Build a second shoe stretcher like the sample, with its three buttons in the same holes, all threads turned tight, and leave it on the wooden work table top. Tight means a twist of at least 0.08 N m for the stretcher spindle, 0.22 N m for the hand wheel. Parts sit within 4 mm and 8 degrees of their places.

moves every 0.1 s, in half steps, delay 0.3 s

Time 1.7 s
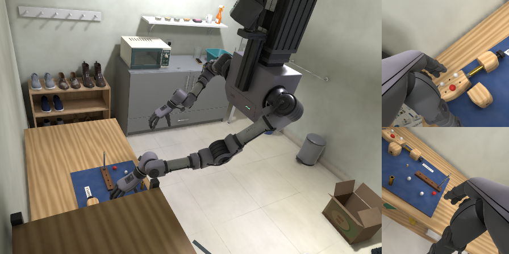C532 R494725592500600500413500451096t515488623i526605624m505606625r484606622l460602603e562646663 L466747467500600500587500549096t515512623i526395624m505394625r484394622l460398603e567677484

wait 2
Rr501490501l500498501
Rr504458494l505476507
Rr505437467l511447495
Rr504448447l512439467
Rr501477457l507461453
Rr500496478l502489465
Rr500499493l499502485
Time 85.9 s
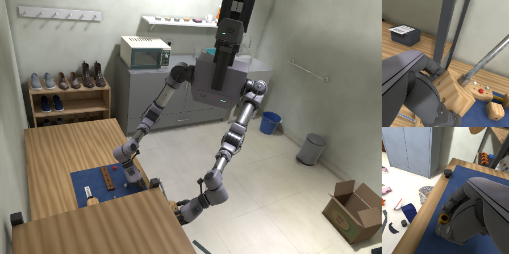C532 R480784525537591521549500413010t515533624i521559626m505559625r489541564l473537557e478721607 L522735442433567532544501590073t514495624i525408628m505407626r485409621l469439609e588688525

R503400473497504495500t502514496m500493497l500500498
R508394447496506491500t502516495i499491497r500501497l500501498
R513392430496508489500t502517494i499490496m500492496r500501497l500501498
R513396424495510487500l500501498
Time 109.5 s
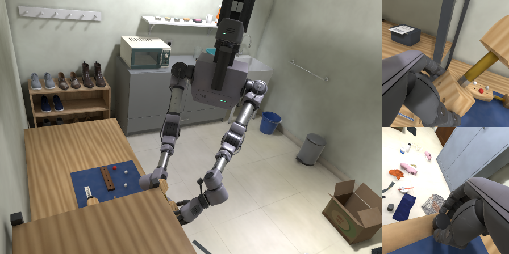C532 R517785483500600500596500473026t515524624i522566626m505565625r489540561l473538556e511711560 L522735442433567532544501590073t513495624i525408628m505407626r485408621l469439609e588688525

R480384512491488485500r500501498l500501498
R477384507491488485500r500501498l500501498
R477384496491488485500
R477386486493488485500
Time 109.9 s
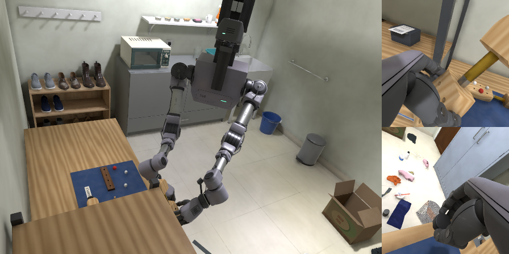C532 R515762486507600494597492479026t515525624i522566626m505565625r488541558l473538553e509715567 L522735442433567532544501590073t513495624i525408628m505407626r485408621l469439609e588688525

R475386476493488485500i499488496r500501499l500501499
R471388467491488485500
R472394461491488485500
R471394455491488485500 L500496498503500504500
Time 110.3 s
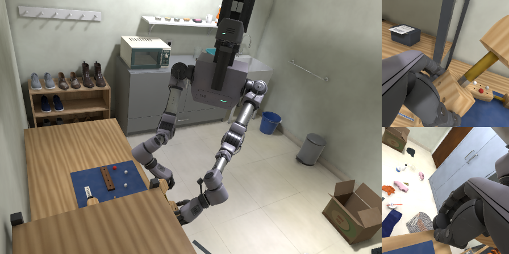C532 R510736484518598488597481489026t515525624i522566626m505565625r488542556l473539552e499711562 L522735442433567532544501590073t513495624i525408628m505407626r485408621l469439609e588688525

R471400449491490487500 L499496496503498505500
R470400441491490487500
R469406439491490487500 L500498500500500502500
R471408434492492489500
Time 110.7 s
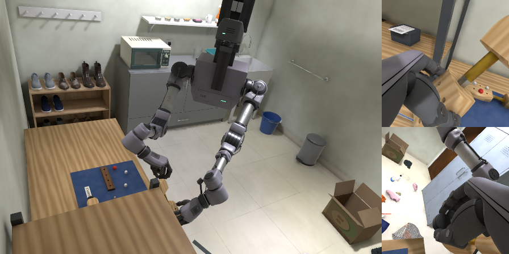C532 R504713475529594484595470499026t515525624i522566625m505565625r488543556l472540551e488698550 L522735442432566533544500590073t513495624i525408628m505407626r485408621l469439609e588688524

R472418432492492489500
R486454442492494491500
R504496460495498497500
R510510480
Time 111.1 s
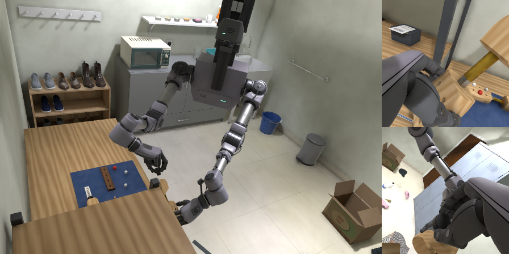C532 R498692461539590481592462508026t515525624i522566625m505565625r488543556l472540551e483673536 L522735442431565533543501590073t513495624i525408628m505407626r485408621l469439609e588688524

R503506493500500500500
L500496498500500502500
hold
hold
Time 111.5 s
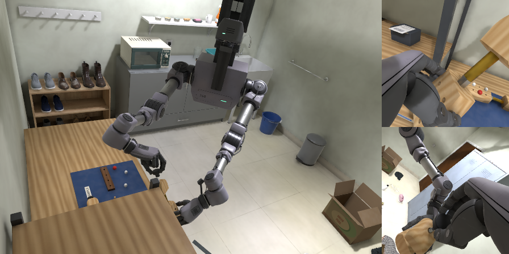C532 R499689454542588479591459511026t515525624i522566625m505565625r488543555l472540551e484662532 L522735442432565533543500590073t513495624i525408628m505407626r485408621l469439609e588688524

hold
R502504498
R504508497500500502500
R504510497502498502500
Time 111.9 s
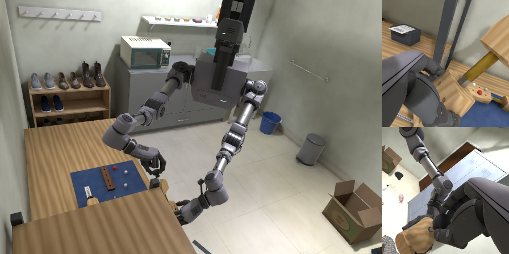C532 R498689454542588479591459511026t515525624i522566625m505565625r488543555l472540551e484663532 L522735442431565533543501590073t513495624i525408628m505407626r485408621l469439609e588688524

R504510497
R504508497
R504510497
R504510497
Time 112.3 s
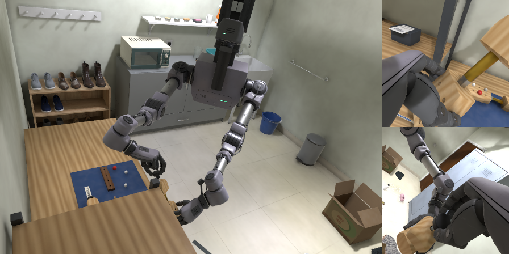C532 R499691454542589481591459511026t515525624i522566625m505565625r488543555l472540551e485660531 L522735442431565533543501590073t513495624i525408628m505407626r485408621l469439609e588688524

R502504498
R500502498
hold
hold
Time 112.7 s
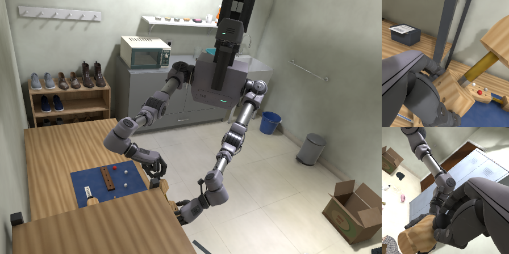C532 R500693453542589481591459512026t515524624i522566625m505565625r488543555l472540551e485660531 L522735442431565533543501590073t513495624i525408628m505407626r485408621l469439609e588688524

R500500498509520496500
R500500498519538492500
R500502502520544490500
R502498500520546490500
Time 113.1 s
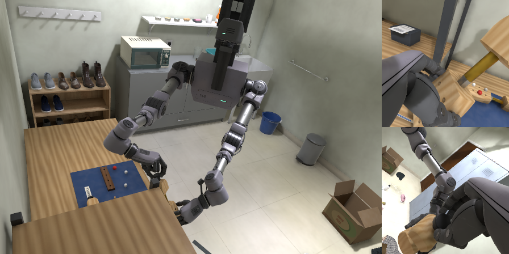C532 R500693453542589481591459509026t514524624i522566625m505565625r488543555l472540551e485664532 L522735442431565533543501590073t513495624i525408628m505407626r485408621l469439609e588688524

R500500500530564486500
R500502498537580482500
R500502500541586482500
R502500500541588480500
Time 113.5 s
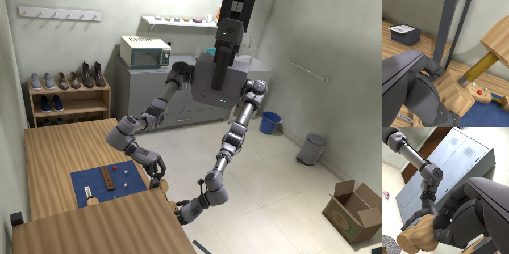C532 R500693453541589481584454470026t514524624i522566625m505565625r488543555l472540551e485684541 L522735442431565533544501590073t513495624i525408628m505407626r485408621l469439609e588688524

R502500498539588480500
R500500498543590481500t504520494m500493498l500501500
R500500498543590481500
R500500498543590481500
